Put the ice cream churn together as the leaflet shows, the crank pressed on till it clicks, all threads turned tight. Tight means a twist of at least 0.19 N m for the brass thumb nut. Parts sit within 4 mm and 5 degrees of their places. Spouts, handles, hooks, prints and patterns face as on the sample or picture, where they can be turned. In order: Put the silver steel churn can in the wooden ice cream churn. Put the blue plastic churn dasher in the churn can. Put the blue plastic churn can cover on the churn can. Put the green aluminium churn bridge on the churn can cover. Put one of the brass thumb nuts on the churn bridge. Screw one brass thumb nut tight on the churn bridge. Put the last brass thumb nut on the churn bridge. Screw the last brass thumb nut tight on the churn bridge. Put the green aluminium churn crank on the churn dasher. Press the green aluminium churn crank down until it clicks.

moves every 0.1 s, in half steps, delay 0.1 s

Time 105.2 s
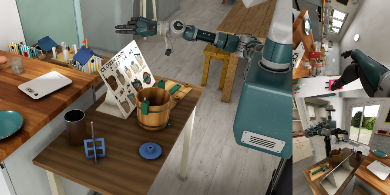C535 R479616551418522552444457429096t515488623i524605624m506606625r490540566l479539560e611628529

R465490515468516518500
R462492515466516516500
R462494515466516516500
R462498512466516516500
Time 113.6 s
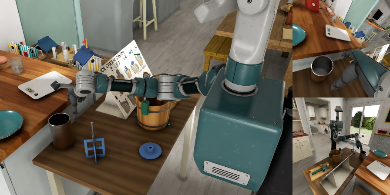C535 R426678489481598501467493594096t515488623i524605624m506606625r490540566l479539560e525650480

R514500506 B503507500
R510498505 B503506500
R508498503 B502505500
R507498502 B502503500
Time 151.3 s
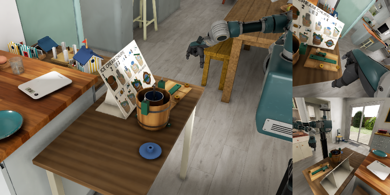C535 R561661561497600505441494580053t515499625i515592626m506544574r490540566l478539559e659601536

R447524410491488505500t500512500i500489500
R442526404491486505500t500513500i500488500
R443526403491486505500t500501500i500500499
R442526402491488505500t500505500i500496500m500500499r500500499
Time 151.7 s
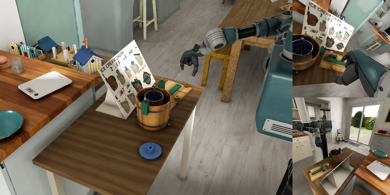C535 R550666543494600499434496575032t515514625i515579626m506544574r490540566l478539559e649606541

R442526402491488505500t500499500i500497500m500499500r499500500
R442526402493486507500t500503500i500495500
R443526403493486507500t500501500i500499500r500500501e425532515
R443526403491488505500t500507499i500494499m500500499r500500499
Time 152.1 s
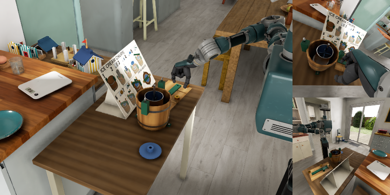C535 R539671526491599494428498570030t515515625i515576625m506543574r490540566l478539559e638612544

R442524404491488505500t500502500i500499500m500501500r501500500
R443526403490488506500t500502500i500498500
R443526403490486506500i500501500r500500501
R443526403491486505500e416544489
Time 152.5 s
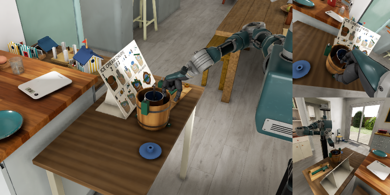C535 R526677504487598485422499563025t515518624i515574625m506544574r491540566l478539559e616623545

R445530405493486507500i500501500e415542482
R445538407493486507500
R449548412490486506500
R455564422490486506500
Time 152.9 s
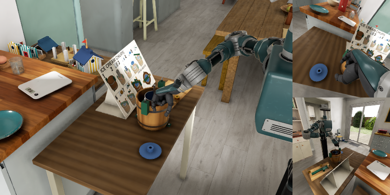C535 R515683487486597479417499555026t515519624i515575625m506544574r490540566l478539559e602630541

R463576434488486508500
R474580456491486508500e484544476
R486576475493488507500e497530484
R496556490
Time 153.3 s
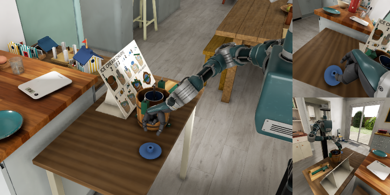C535 R507697473484594471411499547026t515519624i515575625m506544574r490540566l478539559e594641535

R502536496497496503500
R501516499
hold
hold
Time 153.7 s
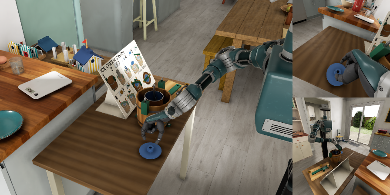C535 R506706472483593468410499543026t515519624i515575625m506544574r490540566l478539559e595644534

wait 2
R501506499
R501516499
R500528497
R500536497
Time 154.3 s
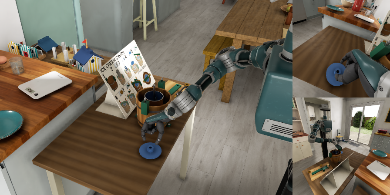C535 R506708472483593468410499543026t515519624i515575625m506544574r490540566l478539559e595645533

R501536499
R503532497
R500524497
R502520496
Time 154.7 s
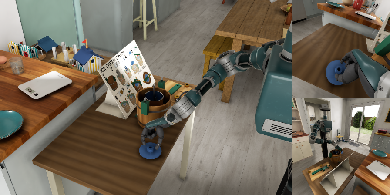C535 R506715473483593468410499543026t515519624i515575625m506544574r490540566l478539559e596648531

hold
R501504499
hold
Rt500505500i500496500
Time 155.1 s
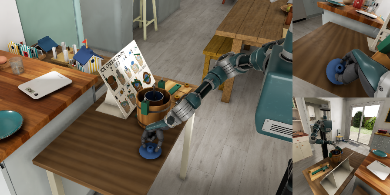C535 R506718472483593468410499543026t515519624i515575625m506544574r490540566l478539559e596650530

R500498497
Rt500505500i500496500
Rt500504500i500496500
Rt500504500i500496500
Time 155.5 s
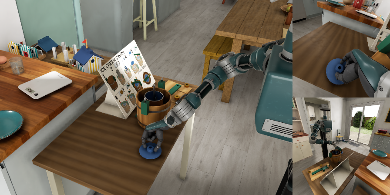C535 R506718472483593468410499543018t515524624i515571625m506544574r490540566l478539559e596650530

Rt500504500i500496500
Rt500504500i500496500
Rt500504500i500496500
Rt500502499i500498499
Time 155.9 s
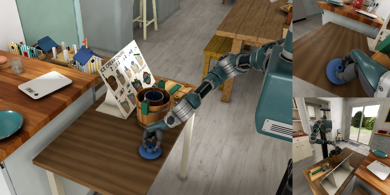C535 R506718472483593468410499543013t515528625i515567625m506544574r490540566l478539559e596650530

Rt500507498i500493498m500500498r500501498l501500499
Rt500512496i501488496m500500497r500500497l501500497
Rt501514496i502487496m500500497r500500497
Ri502487497m500500497r500500497l501500497
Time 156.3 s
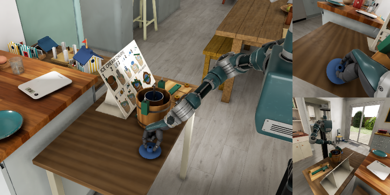C535 R506718472483593468410499543011t515529624i515566625m506544572r490540564l479539557e596650530

Rm500500497r500500497
Rm500500497r500500497l501501498
Rm500500497r500500497l500500498
hold
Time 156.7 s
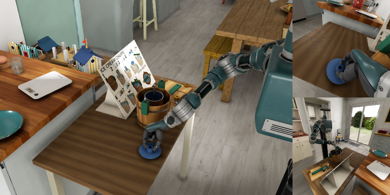C535 R506718472483593468410499543010t515529624i515566625m506544568r490540561l479540554e596650530

R501494499m500500497r500501497l500500498
R501484499
R500466497m500500497l500501499e495478512
R500444497
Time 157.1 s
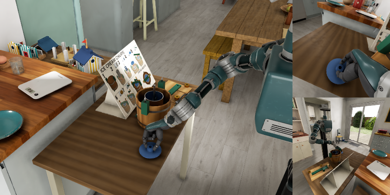C535 R506716472483593468410499543010t515530624i515566625m506544565r490541558l479539552e596649531

R500420497m500501498r499501499l500501499
R500400497
R500388497e494448524
R500384497r500502499l500501500e490444522
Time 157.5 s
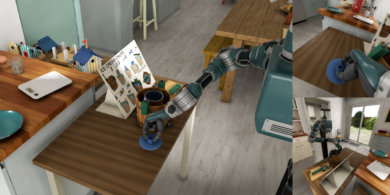C535 R506699472483593468410499543011t515530624i515566625m506545563r490541557l478541551e595640536

R500384506e494438524
R503388516
R505394536
R507408556
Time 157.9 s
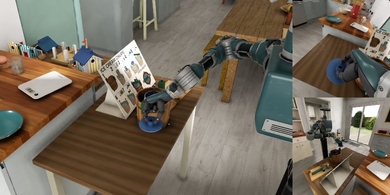C535 R506678474483593468410499543011t515530624i515566625m506545563r490543556l478542551e594630539

R507424577
R510444593
R511462603
R512476607
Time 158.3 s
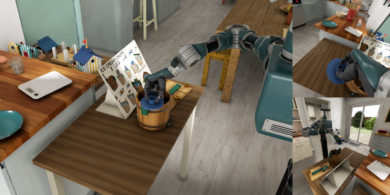C535 R508661491483593468410499543011t515530624i515566625m506545563r490543556l478542551e609618545

R510484611e568470507
R510490611t503513497e559474504
R511498603e545482500
R510506587
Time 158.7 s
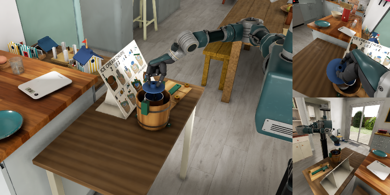C535 R510658514484593467410499543011t515530624i515566625m506545563r490543556l478542551e621613546

R508512563
R505516536
R502512514
R501506501
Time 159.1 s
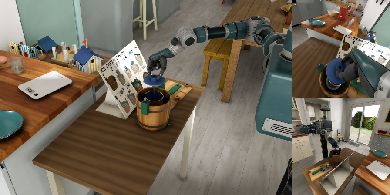C535 R512660526484593467410499543011t516530624i515566625m506545563r490543556l478542551e623613546

hold
hold
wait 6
R502500496t501512496i502487496
R502504496
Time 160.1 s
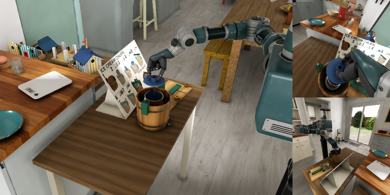C535 R512661526484593467410499543011t516530624i515566625m506545563r490543556l478542551e624613546

R502508496
R502510496500502503500
R502510496
R503510497
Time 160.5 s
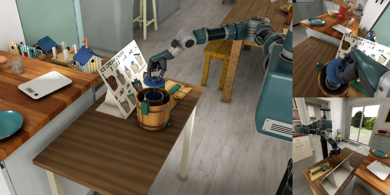C535 R512663526483593467410499543011t516529624i515565625m506545563r490543556l478542551e624613546

R501510499
R500512497
R502512496
R502512496
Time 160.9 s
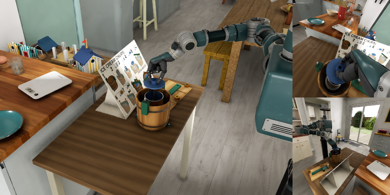C535 R512666526482593467410498544011t516529624i516565625m506545563r490543556l478542551e624614546

R503510497
R502510496
R500510497501500501500
R500510497
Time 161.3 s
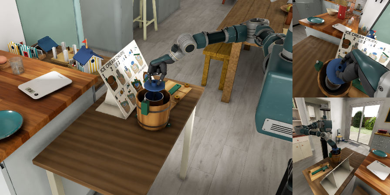C535 R512668526482593467410498544011t515529624i515565625m506545563r490543556l478542551e624615546

R500510497
R502512496
R502512496
R500510497
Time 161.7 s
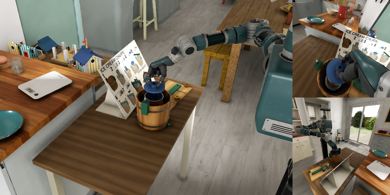C535 R512670526482593468410498544011t515529624i516565625m506545563r490543556l478542551e624616546

R500510497
R500510497
R503510497
R503510497
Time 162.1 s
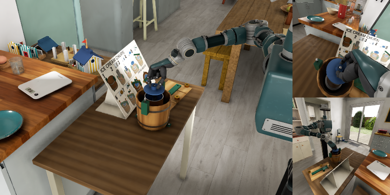C535 R512673526482593468410498544011t515529624i515565625m506545563r490543556l478542551e624616545

R503512497
R500512497
R500510497
R500510497
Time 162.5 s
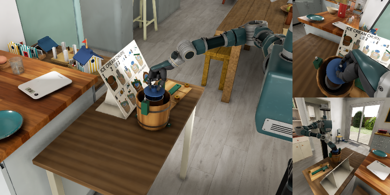C535 R512675526482593468410498544011t515529624i516565625m506545563r490543556l478542551e623617545

R500510497
R502512496
R502512496
R502512496
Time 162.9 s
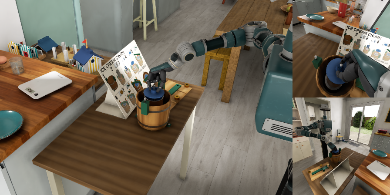C535 R512678526482593468410498544011t515529624i516565625m506545563r490543556l478542551e623618545

R500510497
R500510497
R500510497
R503510497
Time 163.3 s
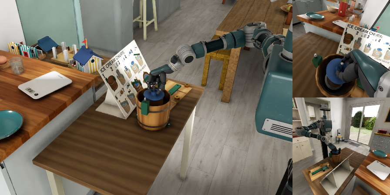C535 R512681526482593468410498544011t515529624i516565625m506545563r490543556l478542551e623619545

R503510497
R500498497
R500498497
hold
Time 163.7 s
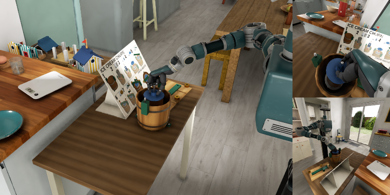C535 R512681527482593468410498544011t516529624i516565625m506545563r490543556l478542551e622619545

hold
hold
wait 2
R504500499
R504502502
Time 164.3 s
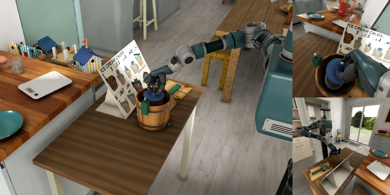C535 R512681527482593468410498544011t516529624i516565625m506545563r490543556l478542551e623619545

hold
R500504500
R499504499
R499506496
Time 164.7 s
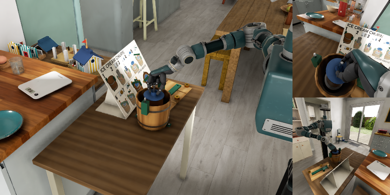C535 R512681527482593468410497544011t517529624i516565625m506545563r490543556l478542551e623619545

R500504494
R502504493
hold
R505504493t499513497
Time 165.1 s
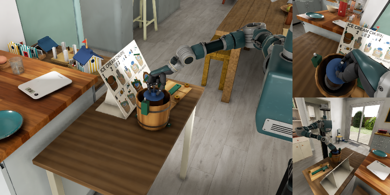C535 R512681527482593468410497544011t517529624i516565625m506545563r490543556l478542551e622619545

R506504495
R506504498
R503504497
R501504499
R500504497
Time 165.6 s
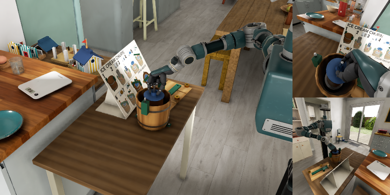C535 R512681527482593468410497544011t516530624i516566625m506545563r490543556l478542551e623619545

hold
hold
R503506500
R504506502
R503508503
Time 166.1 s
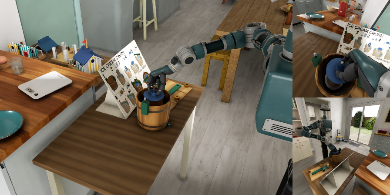C535 R512681527482593468410497544011t516530624i516566625m506545563r490543556l478542551e623619545

R500508500
R497508497
R496506496
R498504494
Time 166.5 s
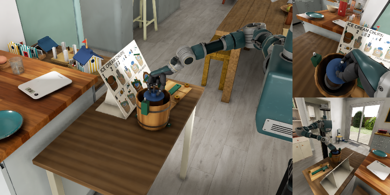C535 R512682527482593468410497544011t516529624i516565625m506545563r490543556l478542551e623620545

R502504493
R503504492
R506504492
R507504493
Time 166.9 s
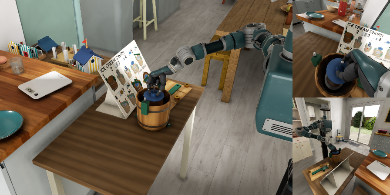C535 R512682527482593468410497544011t515530624i516566625m506545563r490543556l478542551e622620545

R507504496
R504504499
R500504500
hold
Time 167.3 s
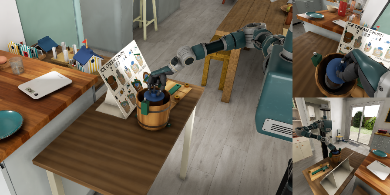C535 R512682527482593468410497544010t516530624i516566625m506545563r490543556l478542551e623620545

R500504497
hold
hold
R500498497
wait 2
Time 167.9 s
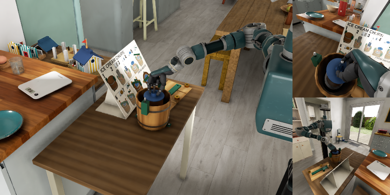C535 R512682527482593468410498544011t516530624i516566625m506545563r490543556l478542551e623620545

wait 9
Rt499509498i501489497
Rt500503499i501496499
Rt500499500i500501500
Ri500501500
Rt500499500i500502500
Rt500498500i500502500
Rt500494500i500505500m500500501r500499501l500500501
Rt500493500m500499505r500498503l501498503
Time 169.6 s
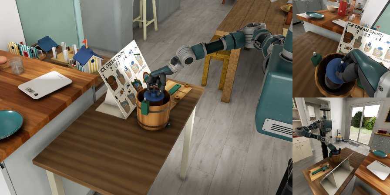C535 R512682527482593468410498544015t516527624i515569625m506545563r490543556l478542551e623620545

Rm500498507r500497504l501497504
Rm500498508r500499506l501497504
Rm500500506r500500504l500500505
R502492496r500500502
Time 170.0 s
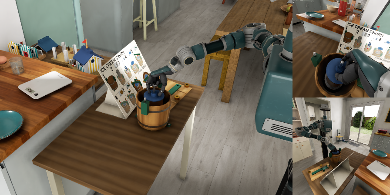C535 R512682527482593468410498544022t516521624i515573625m506543572r490541562l479538557e623620545

R502486496m500501502r500500502l500501503
R500464497r500500502
R501444499m500500501r500500502
R500430497r500500502
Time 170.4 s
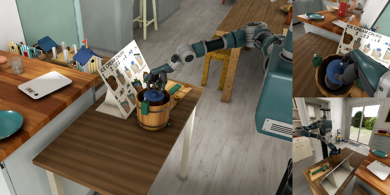C535 R512677527482593468410498544023t516520624i515573625m506544574r490541565l478539560e623619545

R502432496
R500446497
R500466497
R500484497
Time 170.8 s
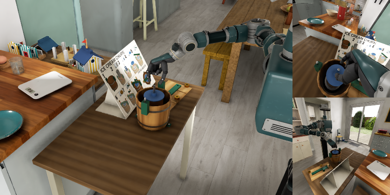C535 R512665527482593468410498544023t516520624i515573625m506544574r490540566l478539560e625615545

hold
R502498496
hold
Rt499500500
Rt499497501i500504501m500500503
Rt499488502i501514502m499502518
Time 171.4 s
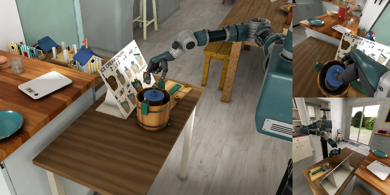C535 R512664527482593468410498544024t515520624i515574625m506544575r490540566l478539560e625615546

Rt500477501i505521502m498522541
Rt501473498i506525498m499547545
Rt501480497i506518497m501551529
Ri504510497m502540508
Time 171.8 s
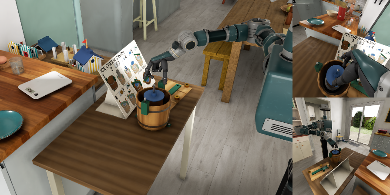C535 R512664527482593468410498544087t515491624i521602625m505585625r490540566l478539560e625615546

Rm501521500
hold
R501498499t499502500i500494501m500497500
R504500504t499507501i500488501m500489500
